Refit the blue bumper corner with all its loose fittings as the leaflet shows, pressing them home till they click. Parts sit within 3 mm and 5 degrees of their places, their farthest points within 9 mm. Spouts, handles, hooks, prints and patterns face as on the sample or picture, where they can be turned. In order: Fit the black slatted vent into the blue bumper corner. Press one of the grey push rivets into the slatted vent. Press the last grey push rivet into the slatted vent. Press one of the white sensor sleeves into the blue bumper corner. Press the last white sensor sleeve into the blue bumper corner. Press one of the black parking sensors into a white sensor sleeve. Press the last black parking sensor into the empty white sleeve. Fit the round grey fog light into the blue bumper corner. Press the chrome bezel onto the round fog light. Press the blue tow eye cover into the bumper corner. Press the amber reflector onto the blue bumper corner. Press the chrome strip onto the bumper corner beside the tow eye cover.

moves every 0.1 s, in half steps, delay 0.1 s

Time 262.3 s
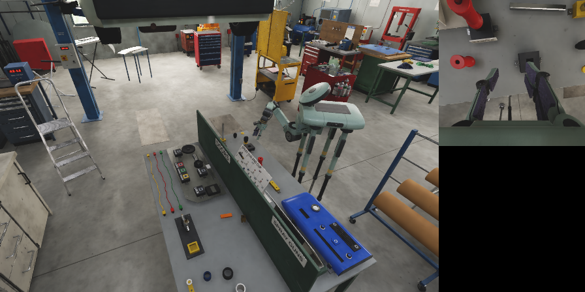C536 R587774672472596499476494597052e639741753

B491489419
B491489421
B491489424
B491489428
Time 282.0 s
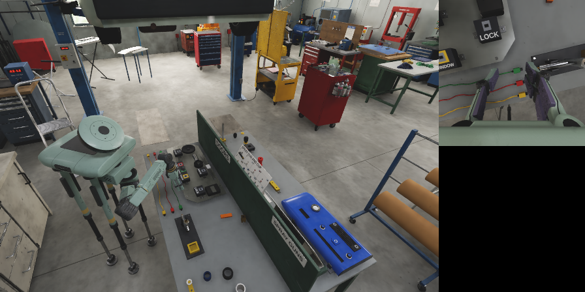C536 R437774517528596499518494402052e381741439

B504499505
hold
hold
hold
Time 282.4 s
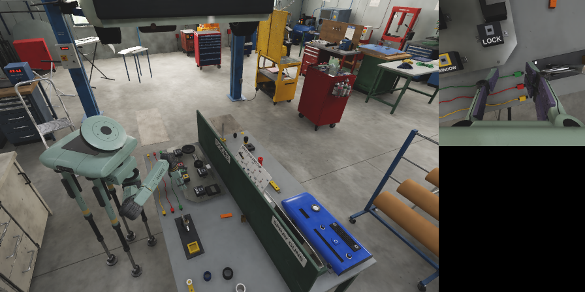C536 R439774518528596500520494402052e385741440

hold
hold
hold
R530506489
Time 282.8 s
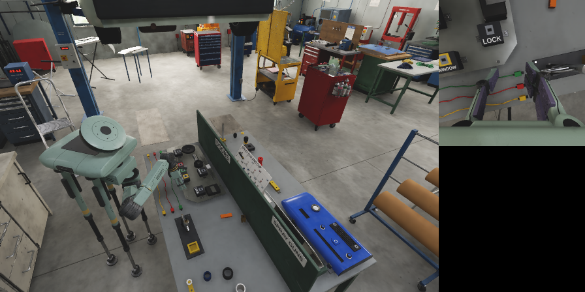C536 R439774518528596500520494402052e384741440

R563514479499500498500
R589520469499500496500
R606520463496500495500
R617520459495502493500
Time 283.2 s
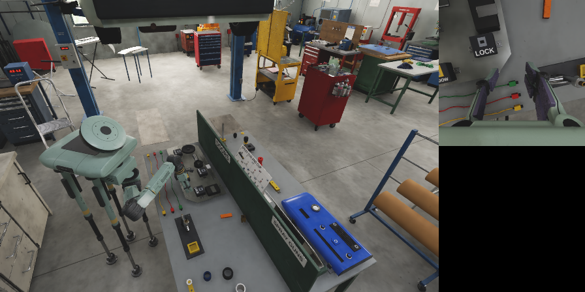C536 R453777513529596500520493402052e387743440

R619522458497502492500
R617524459497502492500
R616526457e547526517
R618530456
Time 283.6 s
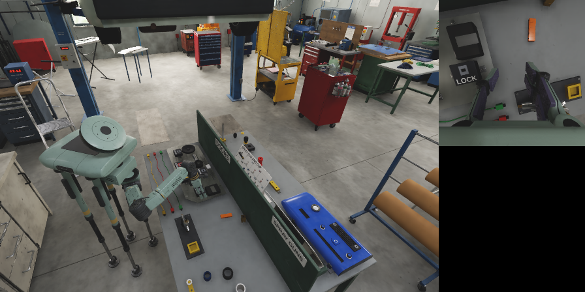C536 R478782505532595497518491402052e396746443

R614536458498500501500
R603542462499500515500
R594546465501500532500
R584554469504500539500
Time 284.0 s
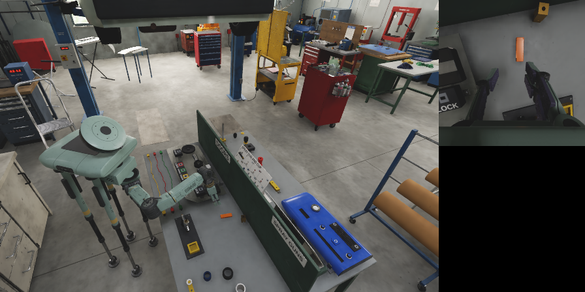C536 R501790496524597497519492402052e408751450

R574562475505500537500
R554564480503500526500
R533558490500500513500
R515544494
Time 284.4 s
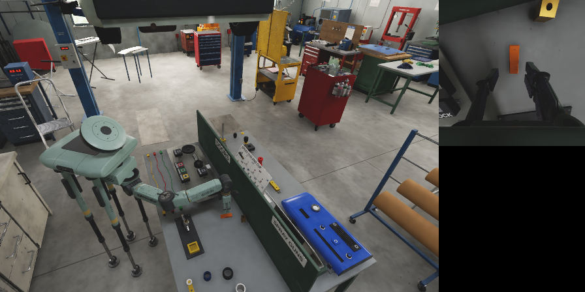C536 R514803491500600501520501402052e427757467

R506520500
R502504499
hold
R500500500
R500508500500502500490
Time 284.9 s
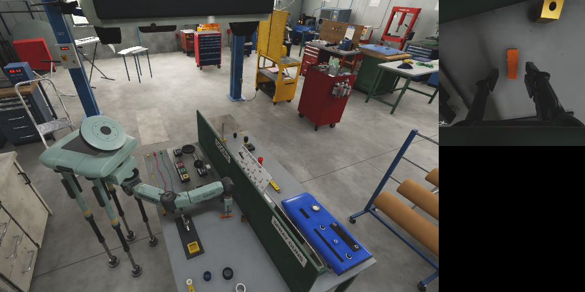C536 R515807490500600500520500402052e429760469

R499522498
R499538498
R499544498
R499540498
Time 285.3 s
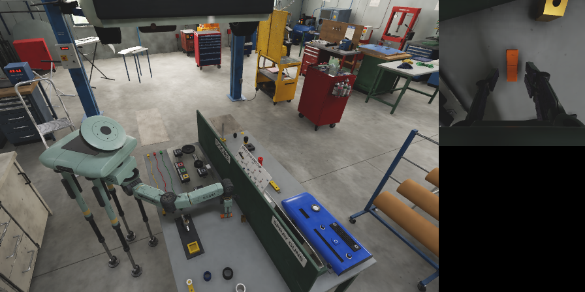C536 R515811490500600500519500402052e428762468

R500530500
R501518502
hold
R500502500
